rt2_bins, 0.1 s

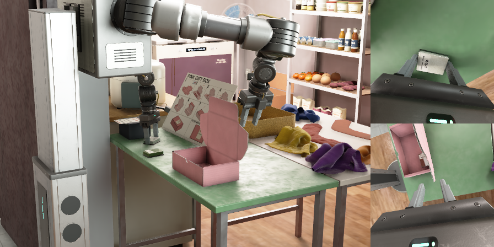R 516 -136 230, -1 36 -93, 100 -3 -2, 39. L 454 513 17, 6 -7 -100, -80 -60 0, 71. Base. Camera -597 -1702 707, 47 85 -24, 88 -48 0

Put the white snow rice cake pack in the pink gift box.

0 128 128 128 128 128 128 164 127 127 140 128 128 128 98 128 128 128
